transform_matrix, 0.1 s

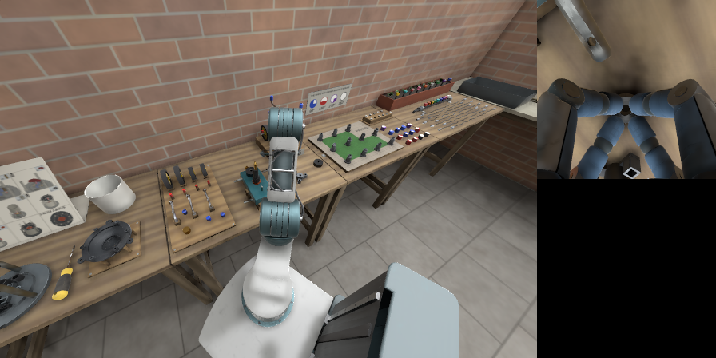R 339 -504 868, 0 0 -100, -20 -98 0, 15, tips 0 -18 153, 17 0 153, 0 16 152, -17 0 153. Base. Head -54 46. Camera -14 99 1558, 40 -56 -72, -81 -59 0
matrix: 0.979 -0.202 -0.001 0.339 -0.202 -0.979 -0.002 -0.504 -0.001 0.002 -1.000 0.868; gripper: 0.015; thumb: 0.000 -0.018 0.153; index: 0.017 0.000 0.153; middle: 0.000 0.016 0.152; ring: -0.017 0.000 0.153
base: 0.000 0.000 0.000
head: -0.946 0.810

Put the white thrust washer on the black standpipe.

matrix: 0.979 -0.203 -0.004 0.339 -0.203 -0.979 -0.001 -0.503 -0.003 0.001 -1.000 0.863; gripper: 0.000; thumb: 0.000 0.007 0.137; index: -0.021 0.000 0.122; middle: 0.000 -0.020 0.122; ring: 0.021 0.000 0.122
